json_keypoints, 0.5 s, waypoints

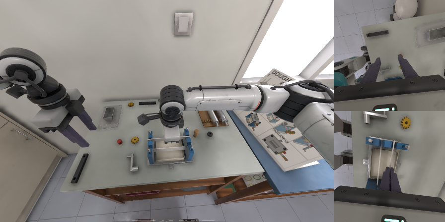R 409 -9 96, 16 2 -99, 98 8 16, 2. L 372 290 177, 0 0 -100, 100 7 0, 60. Base. Head 0 46. Camera 150 0 535, 70 0 -72, 0 -100 0
{"right": {"points": [389.0, -10.8, 214.5, 397.8, -9.9, 94.3, 419.3, -8.1, 97.9]}, "left": {"points": [372.1, 290.4, 296.8, 411.9, 293.3, 176.8, 332.2, 287.6, 176.8]}, "base": [0.0, 0.0, 0.000], "head": [-0.001, 0.800]}

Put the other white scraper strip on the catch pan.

{"right": {"points": [407.0, -9.6, 212.9, 399.9, -9.8, 92.7, 419.8, -8.1, 93.2]}, "left": {"points": [372.2, 290.4, 296.9, 412.0, 293.3, 176.9, 332.3, 287.6, 176.9]}, "head": [-0.003, 0.800]}
